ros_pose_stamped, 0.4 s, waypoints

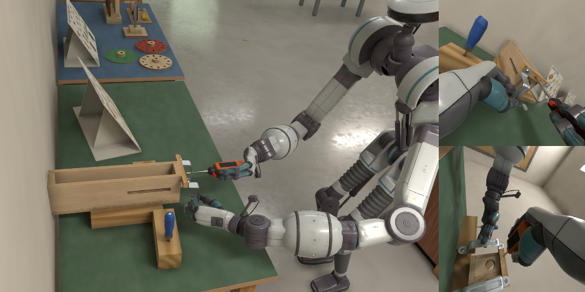R 775 167 958, 99 13 -11, -6 86 51, 33, tips 3 33 150, 30 82 154, 9 92 155. L 861 223 894, 13 -95 -29, -99 -13 -2, 2, tips 22 -46 153, 31 -67 155, 5 -68 154. Base. Camera 1146 1197 1888, -26 -76 -60, -97 23 13
right_pose: {position: {x: 0.7749, y: 0.1668, z: 0.9583}, orientation: {x: 0.149, y: 0.728, z: 0.217, w: 0.633}}
right_gripper: {position: 0.0334}
right_thumb: {thumb_x: 0.0028, thumb_y: 0.0333, thumb_z: 0.1498}
right_index: {index_x: 0.0304, index_y: 0.0819, index_z: 0.1539}
right_middle: {middle_x: 0.0085, middle_y: 0.0925, middle_z: 0.1547}
left_pose: {position: {x: 0.8609, y: 0.2232, z: 0.8936}, orientation: {x: 0.599, y: -0.534, z: 0.452, w: 0.389}}
left_gripper: {position: 0.0017}
left_thumb: {thumb_x: 0.0220, thumb_y: -0.0455, thumb_z: 0.1532}
left_index: {index_x: 0.0314, index_y: -0.0670, index_z: 0.1547}
left_middle: {middle_x: 0.0048, middle_y: -0.0682, middle_z: 0.1542}
base: {forward: 0.0000, left: 0.0000, turn_left: 0.000}

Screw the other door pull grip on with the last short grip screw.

right_pose: {position: {x: 0.7851, y: 0.1665, z: 0.9583}, orientation: {x: 0.149, y: 0.726, z: 0.220, w: 0.634}}
right_gripper: {position: 0.0192}
right_thumb: {thumb_x: 0.0193, thumb_y: 0.0683, thumb_z: 0.1393}
right_index: {index_x: 0.0301, index_y: 0.0610, index_z: 0.1466}
right_middle: {middle_x: 0.0075, middle_y: 0.0761, middle_z: 0.1506}
left_pose: {position: {x: 0.8617, y: 0.2234, z: 0.8931}, orientation: {x: 0.598, y: -0.535, z: 0.453, w: 0.389}}
left_gripper: {position: 0.0000}
left_thumb: {thumb_x: 0.0259, thumb_y: -0.0692, thumb_z: 0.1446}
left_index: {index_x: 0.0292, index_y: -0.0490, index_z: 0.1467}
left_middle: {middle_x: 0.0057, middle_y: -0.0594, middle_z: 0.1497}
base: {forward: 0.0006, left: 0.0000, turn_left: -0.001}
